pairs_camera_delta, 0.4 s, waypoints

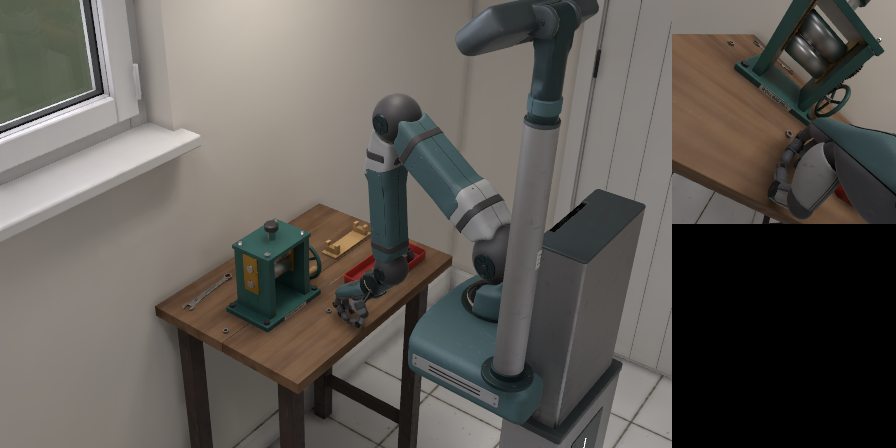R 33 235 2061, 0 86 52, -66 -39 64, 2, tips 18 34 106, 19 58 108, 6 43 70. Base. Camera 1266, 0 -85 -52

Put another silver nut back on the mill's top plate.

position x=+0 y=-5 z=-3 rotation rx=+0.0 ry=+0.1 rz=-0.1 grip=-2 thumb thumb_x=+0 thumb_y=+4 thumb_z=-1 index index_x=+0 index_y=-5 index_z=-1 middle middle_x=+0 middle_y=+0 middle_z=-5 | base forward=+0 left=+0 turn_left=+0.0
